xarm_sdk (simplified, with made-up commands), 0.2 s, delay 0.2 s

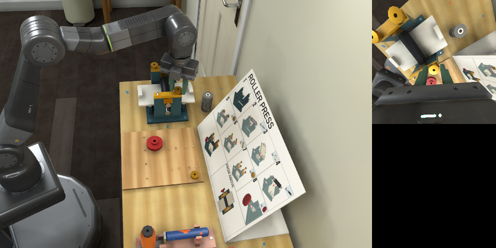R 625 -167 151, -1 0 -100, 64 -77 -1, 31. Base. Camera 198 -833 937, 37 52 -77, 85 -52 5
arm.set_servo_cartesian([625.5, -166.7, 151.3, -179.7, 0.2, 39.6])
arm.set_gripper_position(241)
base.move(0.0, 0.0, 0.0)

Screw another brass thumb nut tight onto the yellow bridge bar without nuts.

arm.set_servo_cartesian([624.5, -166.8, 151.1, -179.9, -0.1, 91.5])
